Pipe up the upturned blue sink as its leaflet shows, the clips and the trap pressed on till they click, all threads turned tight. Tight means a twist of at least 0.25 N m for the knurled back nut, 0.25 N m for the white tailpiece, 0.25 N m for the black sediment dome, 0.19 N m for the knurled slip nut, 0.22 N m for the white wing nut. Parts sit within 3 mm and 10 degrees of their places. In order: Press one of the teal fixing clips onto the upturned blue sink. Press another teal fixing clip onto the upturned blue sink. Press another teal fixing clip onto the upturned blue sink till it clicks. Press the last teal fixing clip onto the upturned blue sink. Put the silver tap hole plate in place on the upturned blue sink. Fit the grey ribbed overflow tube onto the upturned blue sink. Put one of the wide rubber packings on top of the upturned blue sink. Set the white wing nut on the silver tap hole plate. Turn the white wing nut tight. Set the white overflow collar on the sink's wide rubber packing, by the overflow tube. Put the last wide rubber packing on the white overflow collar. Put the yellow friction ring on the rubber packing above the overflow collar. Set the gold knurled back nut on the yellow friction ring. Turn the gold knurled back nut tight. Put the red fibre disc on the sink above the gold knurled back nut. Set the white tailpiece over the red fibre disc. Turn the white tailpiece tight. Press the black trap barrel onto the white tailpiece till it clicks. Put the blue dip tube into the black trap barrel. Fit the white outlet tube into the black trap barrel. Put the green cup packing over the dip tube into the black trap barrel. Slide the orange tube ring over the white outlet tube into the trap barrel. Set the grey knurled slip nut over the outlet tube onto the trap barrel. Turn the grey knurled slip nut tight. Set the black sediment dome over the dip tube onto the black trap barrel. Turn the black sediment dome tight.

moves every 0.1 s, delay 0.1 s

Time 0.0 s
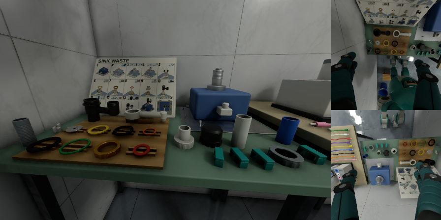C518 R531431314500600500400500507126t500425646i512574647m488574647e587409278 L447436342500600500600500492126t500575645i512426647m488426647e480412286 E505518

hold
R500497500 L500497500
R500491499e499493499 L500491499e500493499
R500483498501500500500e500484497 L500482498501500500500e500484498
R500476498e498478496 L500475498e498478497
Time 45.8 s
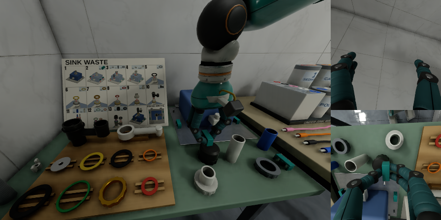C528 R521548312509600499402509483009t500486645i512513647m488513646e584459325 L458344285423510562521597510126t500575645i512426647m488426647e491411246 E473529

R502498497 B521507512
hold
hold
hold
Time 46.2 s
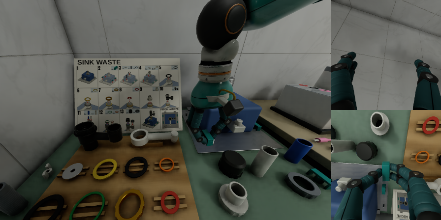C528 R524545304509600499402509483009t500486645i512513647m488513646e586457317 L461341277423509563520597511126t500575645i512426647m488426647e493409239 E473529

hold
hold
hold
hold
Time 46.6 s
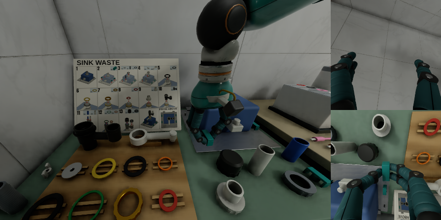C529 R529549305509600499402509485009t500486645i512513647m488513646e591460318 L465344280424509564521597510126t500575645i512426647m488426647e497412241 E473529

hold
hold
hold
R497506500500501500500
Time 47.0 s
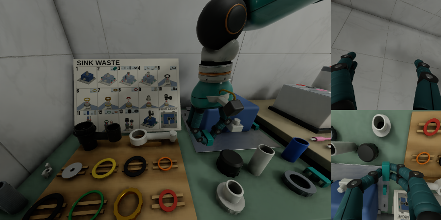C529 R529549306509600499402509485009t500486645i512513647m488513646e591460318 L465344280424509564521597511126t500575645i512426647m488426647e497412241 E473529

R493513500500502500500i500490496m500493498
R489521500499502500500
R487525500499503500500
R489522500500503500500
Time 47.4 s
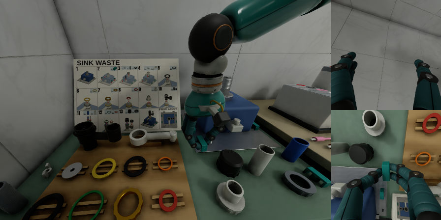C529 R524557305509600498401509488009t500486645i512512646m488513647e586466320 L465344280424509564521597511126t500575645i512426647m488426647e497412241 E473529

R492516500500502500500
R495509500
hold
hold
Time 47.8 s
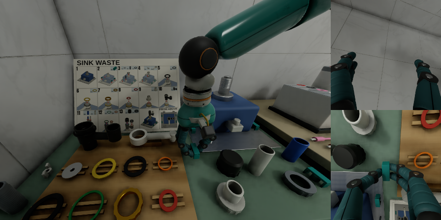C529 R522561305509600498401509490009t500486645i512512646m488513647e583470321 L466344280424509564521597511126t500575645i512426647m488426647e497412241 E473529

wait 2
R500501499500500501500
R500503499
R500505500501500501500
R500506500
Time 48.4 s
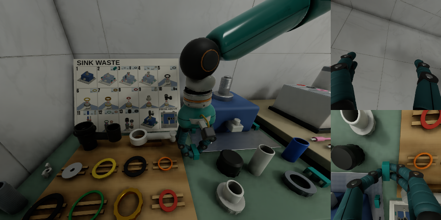C529 R522562305508600498401507490009t500486645i512512646m488513647e583470321 L466344280424509564521597511126t500575645i512426647m488426647e497412241 E473529

R500506499501501500500
R500506500501501501500
R500506500
R500505500501500501500
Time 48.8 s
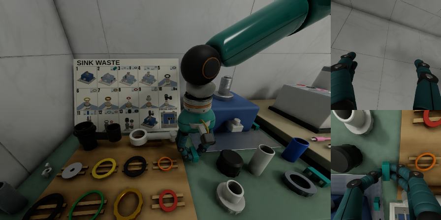C529 R522565305507600499401507491009t500486645i512512646m488513647e583472321 L466344280424509564521597511126t500575645i512426647m488426647e497412241 E473529

R499505500
R500506500
R500506500
R500506500
